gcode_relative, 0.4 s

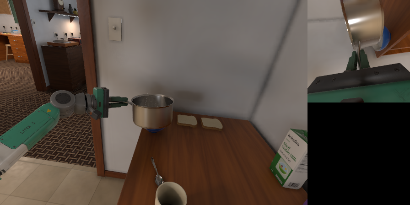R 498 227 188, 78 62 -14, -1 -21 -98, 12. Base. Camera 672 -345 477, -8 90 -43, 99 12 7

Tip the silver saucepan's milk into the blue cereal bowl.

G91 G1 X0.1 Y0.6 Z-2.2 A1.7 B0.1 C0.1 S0.2
